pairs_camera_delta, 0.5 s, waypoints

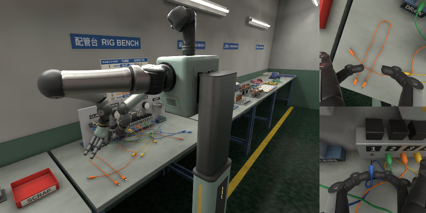R -303 225 1269, -36 59 72, 69 -36 63, 7, tips 0 -15 130, 23 103 129, 0 9 132, -23 100 132. L -321 231 969, -17 91 37, 42 -27 86, 36, tips 0 28 129, 23 -101 131, 0 -26 130, -23 -102 129. Base. Camera 637, -2 -96 -29

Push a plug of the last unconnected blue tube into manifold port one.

R: position x=+2 y=-1 z=+2 grip=-7 thumb thumb_x=+0 thumb_y=+19 thumb_z=-13 index index_x=+0 index_y=+0 index_z=+0 middle middle_x=+0 middle_y=-28 middle_z=-23 ring ring_x=+0 ring_y=+0 ring_z=+0 | L: position x=+1 y=-1 z=+0 grip=+1 thumb thumb_x=+0 thumb_y=+0 thumb_z=+0 index index_x=+0 index_y=-2 index_z=-2 middle middle_x=+0 middle_y=-1 middle_z=+0 ring ring_x=+0 ring_y=+1 ring_z=+0
